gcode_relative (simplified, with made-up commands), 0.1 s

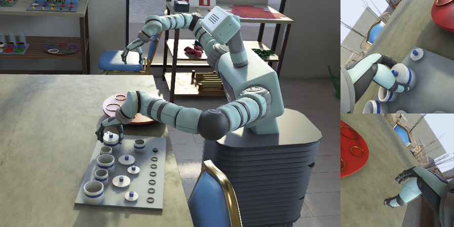R 558 -333 151, 0 0 -100, 100 9 0, 57, tips 13 4 105, 17 74 105, 3 74 105. L 669 196 47, 0 0 -100, -94 33 0, 51, tips 13 -6 105, 18 -69 105, 4 -70 105. Base. Camera 675 1303 765, -17 -86 -48, -99 16 7

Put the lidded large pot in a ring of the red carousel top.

T1 G91 G1 X0.0 Y0.0 Z0.0 A0.0 B0.0 C0.0 S57.4
T2 G91 G1 X0.1 Y-0.3 Z5.0 A0.0 B0.0 C0.0 S35.9
